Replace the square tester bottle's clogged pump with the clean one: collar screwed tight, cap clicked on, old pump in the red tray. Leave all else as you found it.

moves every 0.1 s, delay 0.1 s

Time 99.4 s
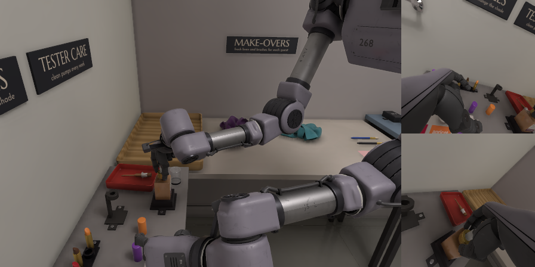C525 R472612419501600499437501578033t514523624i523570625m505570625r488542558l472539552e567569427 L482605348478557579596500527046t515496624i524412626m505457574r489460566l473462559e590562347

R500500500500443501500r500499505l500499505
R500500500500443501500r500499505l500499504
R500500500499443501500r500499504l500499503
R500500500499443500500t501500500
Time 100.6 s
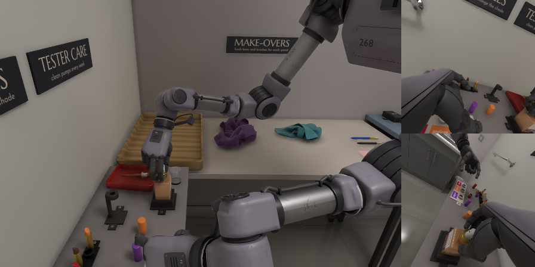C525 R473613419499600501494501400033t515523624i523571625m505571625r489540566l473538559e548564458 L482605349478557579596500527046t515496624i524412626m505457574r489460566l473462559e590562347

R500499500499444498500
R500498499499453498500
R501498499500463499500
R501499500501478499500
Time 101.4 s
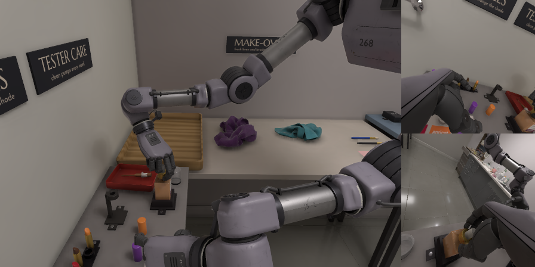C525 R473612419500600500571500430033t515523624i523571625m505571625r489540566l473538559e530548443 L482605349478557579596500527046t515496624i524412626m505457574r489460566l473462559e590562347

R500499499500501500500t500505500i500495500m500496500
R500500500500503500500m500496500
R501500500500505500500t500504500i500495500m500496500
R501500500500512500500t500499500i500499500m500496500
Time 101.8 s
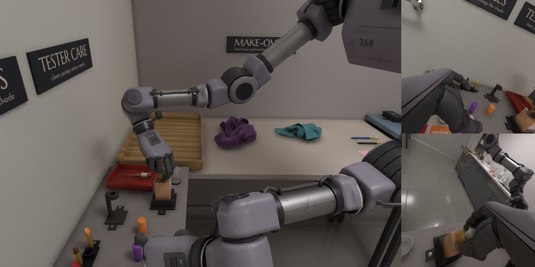C525 R473612419500600500569500428027t515526624i522567625m505567625r489540566l473538559e531549444 L482605349478557579596500527046t515496624i524412626m505457574r489460566l473462559e590562347

R500501500500522500500m500496500
R500501501500536500500m500495500
R500501500500548500500t500504500i500498500m500499500
R501501501499555500500t501510498i500495499m500497498r500500499l500500499
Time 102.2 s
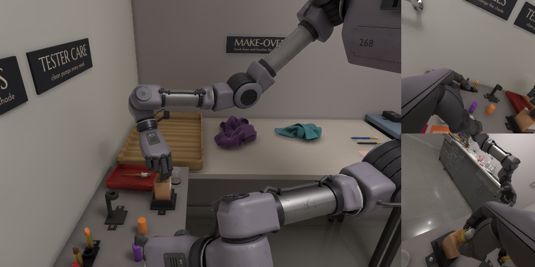C525 R472612419500600501546501411026t515524624i522567626m505564625r489540566l473538559e537556450 L482605348478557579596500527046t515496624i524412626m505457574r489460566l473462559e590562347

R500501500499556500500t501515496i499493498m500495497r500500497l500500497
R500501500499554500500t502515496i499492498m500493497
R500501499500555501500r500500497l500500498
R500501499500556501500t502513497r500500497l500500498
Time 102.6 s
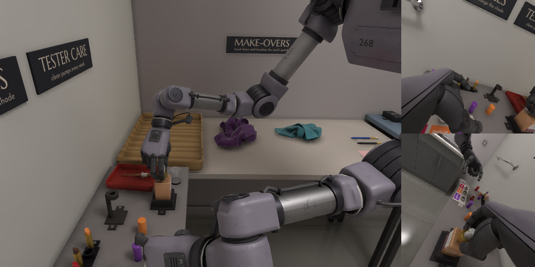C525 R472612419501600500462501408023t515527624i522566625m505564625r489540563l473538556e559570460 L482605349478557579596500527046t515496624i524412626m505457574r489460566l473462559e590562347

R500501499500556501500l500500498
R500501500500556501500r500500497l500500498
R500501500501555501500
R500501499501555500500m500494498r500501497l500501498
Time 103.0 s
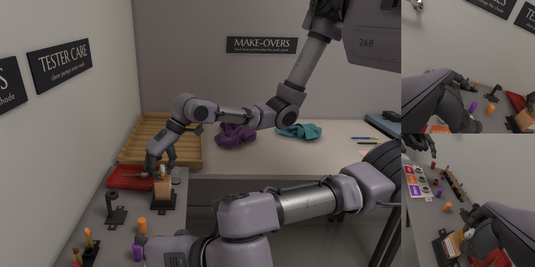C525 R472612419501600499408500462023t515527624i522565625m505564625r489540559l473538554e573574447 L482605349478557579596500527046t515496624i524412626m505457574r489460566l473462559e590562347

R500501499501555500500
R499501499501554500500
R500501499501555500500r500501499l500501499
R500500499501555500500
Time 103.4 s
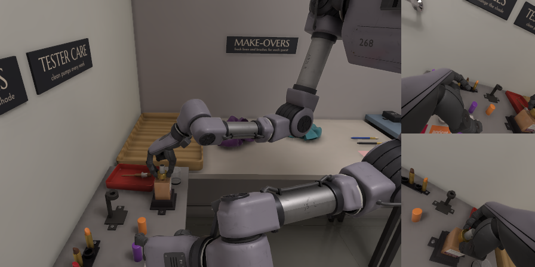C525 R472612419501600499407501538023t515526624i522565625m505563625r488541557l473539552e572572432 L482605349478557579596500527046t515496624i524412626m505457574r489460566l473462559e590562347

R499501499502555500500
R499501500502555500500
R500500500501555499500
R500500500500555499500
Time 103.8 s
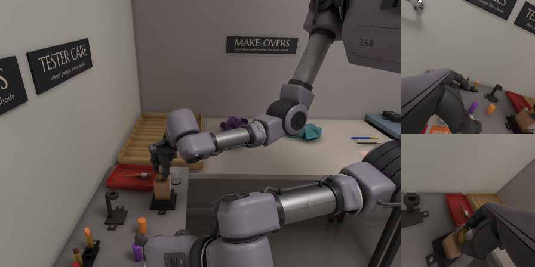C525 R472613419499600499452500588023t515526624i522565625m505563625r488542556l472539552e562566424 L482605349478557579596500527046t515496624i524412626m505457574r489460566l473462559e590562347

R500500500501554499500
R500500500501547499500
R500500500501536499500
R501500500500521499500
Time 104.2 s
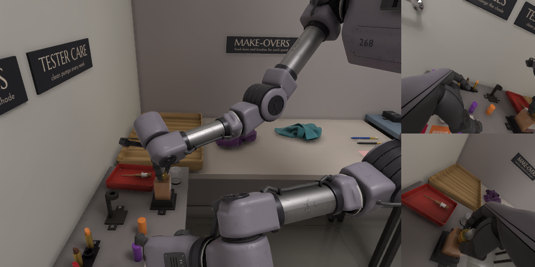C525 R472613419499600500524500597023t515527624i522565625m505564625r488542556l472539552e543552419 L482605349478557579596500527046t515496624i524412626m505457574r489460566l473462559e590562347

R501500500500509499500
Rt502512497i500494498m500496499r500501499l500501499
Rt501509498i500495498m500497499
Rt501507498i500496499m500497499
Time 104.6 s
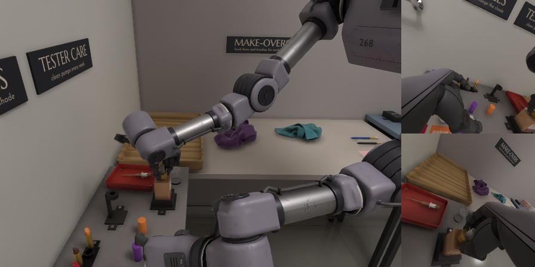C525 R473613419500600500542500591023t515527624i522565625m505564625r488542556l472540551e537546418 L482605349478557579596500527046t515496624i524412626m505457574r489460566l473462559e590562347

R499500501500499500500t500502500i500498500m500499500l500499500
R499500500500498500500t500499500i500500501m500500499r500499501l500499501
R500500500500493500500m500501500
R500500500500486500500i500501500
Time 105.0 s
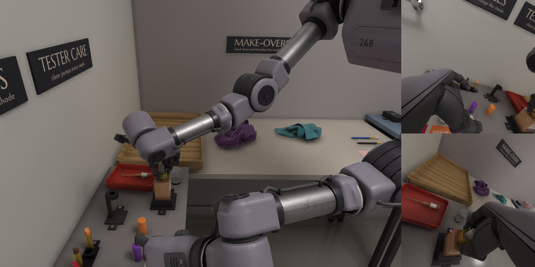C525 R472612419500600500538500593026t515525624i522567626m505565625r488542556l472539551e538547418 L482605349478557579596500527046t515496624i524412626m505457574r489460566l473462559e590562347

R500501500500470500500t500499500i500501499m500501500
R500501499500454500500t500497500i500503499m500503500
R501501499500445500500t500496500i500504500m500504500
R501500500500444501500t500498500m500504500
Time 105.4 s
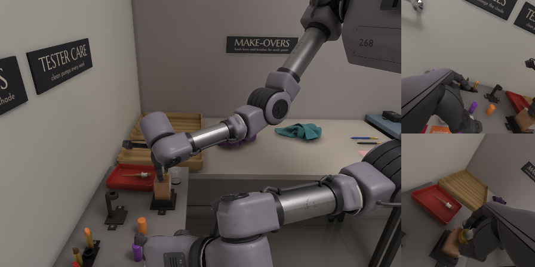C525 R472613419501600500492500600030t515523624i522569625m505567625r488542556l472539552e548556420 L482605349478557579596500527046t515496624i524412626m505457574r489460566l473462559e590562347

R500500500500444501500i500502500m500503500r500499502l500499501
R501500500500444501500t500501500r500499505l500499504
R500501499500443501500r500499505l500498505
R500500500500443501500r500499506l500499505
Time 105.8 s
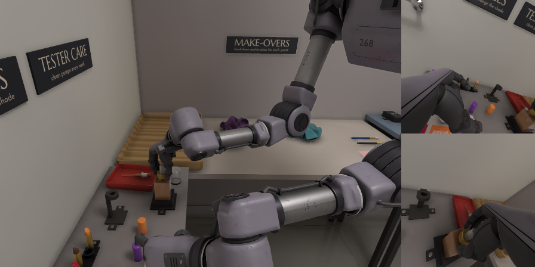C525 R472613419501600500423501563034t515522624i523571625m505571625r488541560l473538554e567569427 L482605348478557579596500527046t515496624i524412626m505457574r489460566l473462559e590562347

R500500500500444500500l500500504
R500500500499444500500r500500503
R500500500499444500500
R500499500499443500500r500500501
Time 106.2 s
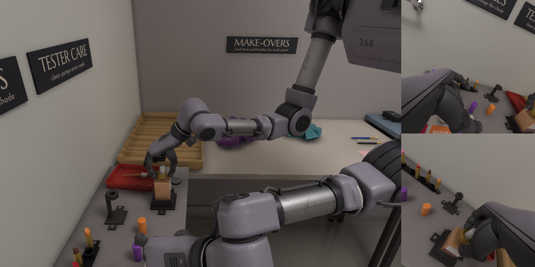C525 R473613419501600501402501479034t515522624i523571625m505571625r489540565l473538559e573574445 L482605349478557579596500527046t515496624i524412626m505457574r489460566l473462559e590562347

R500499499498444500500
R500499499498444500500
R500499500499442500500
R500499500499444499500
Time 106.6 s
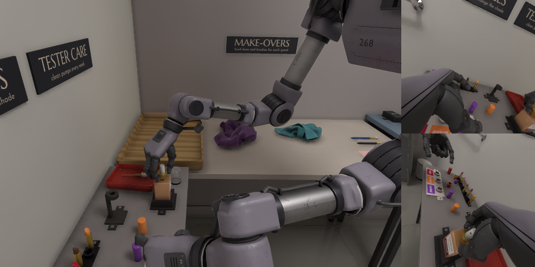C525 R473613419499600501448501415034t515522624i523571625m505571625r489540566l473538559e561571459 L482605349478557579596500527046t515496624i524412626m505457574r489460566l473462559e590562347

R500499500499444498500
R500499500499443499500
R499499500499444499500
R500499500499445499500
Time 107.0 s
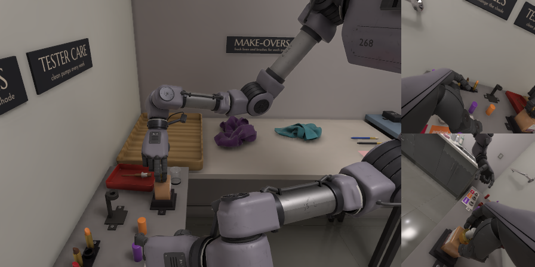C525 R473613419499600501524501403034t515522624i523571625m505571625r489540566l473538559e543561455 L482605349478557579596500527046t515496624i524412626m505457574r489460566l473462559e590562347

R500498499499452498500
R501498499500462498500
R501498500501478499500
R501499500
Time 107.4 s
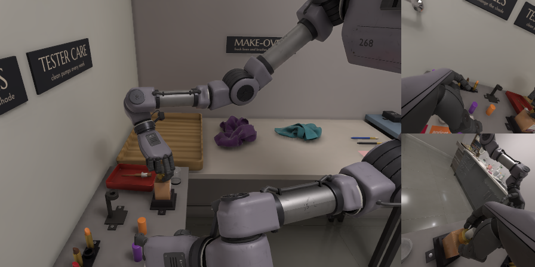C525 R473613419500600500571500429034t515522624i523571625m505571625r489540566l473538559e530548443 L482605348478557579596500527046t515496624i524412626m505457574r489460566l473462559e590562347

hold
hold
Rt500502500i500498500m500498500
R500500499500501500500t500505500i500495500m500495500
R500500499500503500500t500505500m500495500
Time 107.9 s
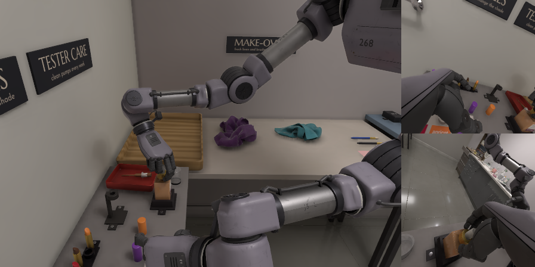C525 R473613419500600500571500430032t515523624i523570625m505570625r489540566l473538559e530548443 L482605349478557579596500527046t515496624i524412626m505457574r489460566l473462559e590562347

R500500500500506500500t500502500i500495500m500495500
R500500500500513500500t500499500i500497500m500495500
R500501500500522500500t500502500i500499500m500499500
R500501501500536500500t501508498i500497499m500499499r500500499
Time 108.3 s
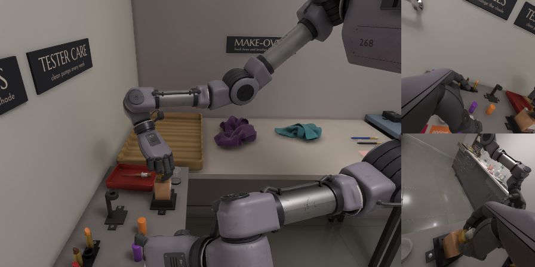C525 R473613419500600500564500423026t515525625i522566626m505565626r489540566l473538559e532551445 L482605348478557579596500527046t515496624i524412626m505457574r489460566l473462559e590562347

R500501501500547500500t501514497i500495499m500497498r500500497l500500497
R500501500499553500500t502516496i499493498m500494497
R500501499499555500500i499492498r500500497
R500500499499554501500i499491498m500493498r500500497l500500498
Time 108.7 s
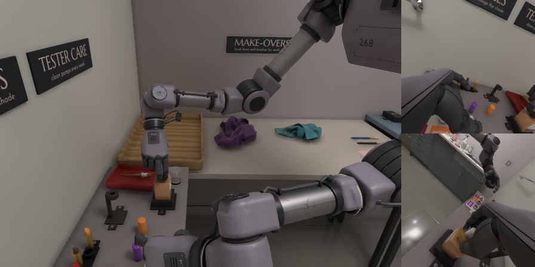C525 R473613419501600501498501400023t515527624i522566626m505565625r489540563l473538557e550565459 L482605349478557579596500527046t515496624i524412626m505457574r489460566l473462559e590562347

R500500499500554501500l500500498
R500501499500556501500r500500497l500500498
R499501499500556501500
R499501500500555501500t501515496i499492498r500501497l500501498
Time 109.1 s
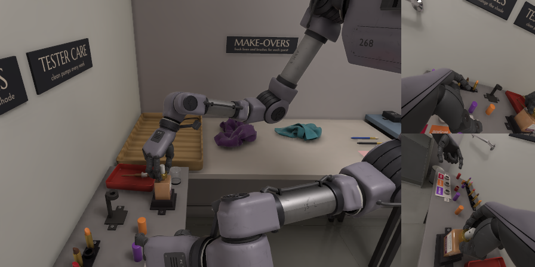C525 R473613419501600500436501423023t515527624i522566626m505564625r489540560l473538554e564572458 L482605349478557579596500527046t515496624i524412626m505457574r489460566l473462559e590562347

R499501500500554501500
R499500500501554500500
R500501499501556500500r500501499l500501498
R499501499502555500500
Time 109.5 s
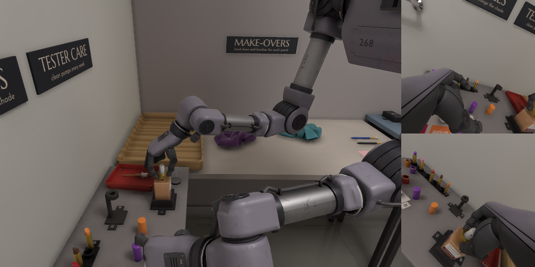C525 R472613419501600499400501491023t515527624i522566626m505564625r488541557l473539553e574574443 L482605349478557579596500527046t515496624i524412626m505457574r489460566l473462559e590562347

R499501500502554500500
R499500500501554500500
R500500500501555500500
R500501500501556499500
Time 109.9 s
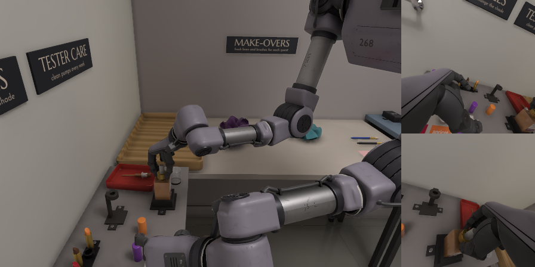C525 R472613419500600498429501570023t514527624i522565626m505564625r488542556l472540551e566568426 L482605349478557579596500527046t515496624i524412626m505457574r489460566l473462559e590562347

R499500500501555499500
R500500500501555499500
R500500500501554499500
R500500500501547498500
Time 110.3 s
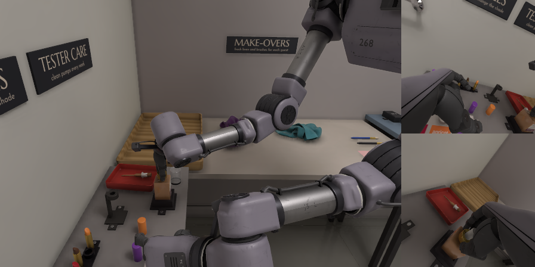C525 R472613419499600499500501600023t514527624i522565626m505565625r488542556l472540551e547556420 L482605349478557579596500527046t515496624i524412626m505457574r489460566l473462559e590562347

R500500500500536498500
R501500500500521499500t504515496r500501499
hold
R501500500
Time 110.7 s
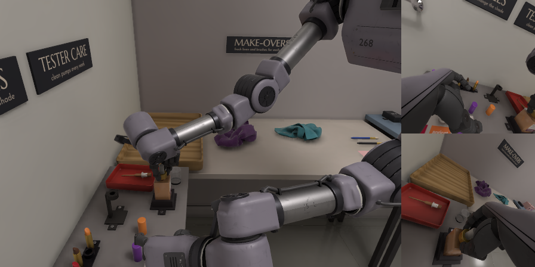C525 R472613419499600500542500591023t515527624i522565626m505565625r488543556l472540551e537546418 L482605349478557579596500527046t515496624i524412626m505457574r489460566l473462559e590562347

R500500501500500499500
hold
hold
R500500500t501511497i500494498m500496498
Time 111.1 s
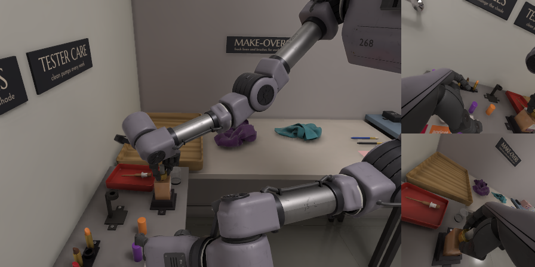C525 R472613419500600500542500591023t515527624i522566626m505564625r488543555l472540551e537546418 L482605348478557579596500527046t515496624i524412626m505457574r489460566l473462559e590562347

R500500500500498500500t500504499i500498499m500498499
R500500500500493500500t500499500i500501500m500501500
R500500500500485500500
R499500499500469500500i500501500m500501500
R500501499500453500500t500499500i500501500m500501500
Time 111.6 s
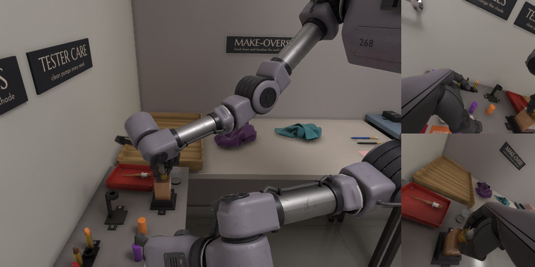C525 R472613419500600500527500596026t515525624i522567626m505566625r488543555l472540551e543552419 L482605349478557579596500527046t515496624i524412626m505457574r489460566l473462559e590562347

R501501499500445500500t500497500i500503500m500503500
R501501500500443501500t500496500i500505500m500505500r500499503l500499502
R500500500500441501500t500498500i500503500m500505500r500498506l500499504
R501500500500443501500m500502500r500497507l500499505
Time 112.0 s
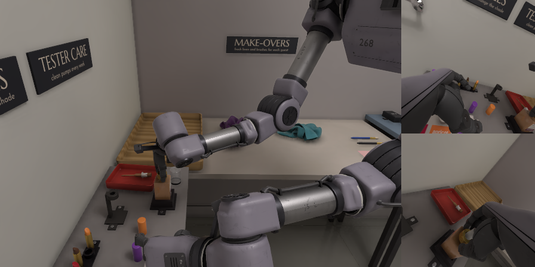C525 R472613419501600500453501588033t515522624i523571626m505570625r488542557l473539552e563567425 L482605348478557579596500527046t515496624i524412626m505457574r489460566l473462559e590562347

R500500500500442501500r500499506l500499505
R500500500499442501500r500500504l500499504
R500500500499443501500r500500503l500499503
R500500499499442500500
